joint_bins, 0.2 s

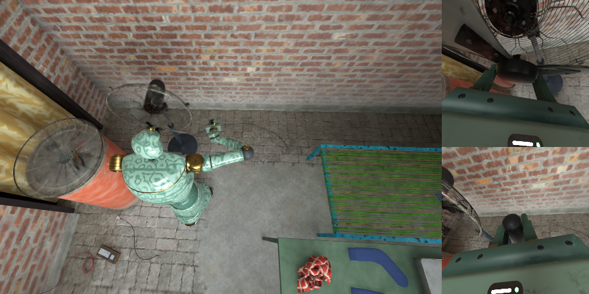R joints 95 80 -118 134 9 -51 -74, 485 -299 1043, 89 16 -43, 18 -98 1, 26. L joints 22 21 -49 136 23 -141 -111, 427 180 1015, 78 34 -52, -4 -80 -59, 72. Torso joints 373. Base. Camera -321 -438 2359, 40 5 -91, 2 -100 -4

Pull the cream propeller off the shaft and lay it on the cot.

128 128 128 128 128 128 128 1 128 128 128 128 128 128 128 149 128 122 107 122
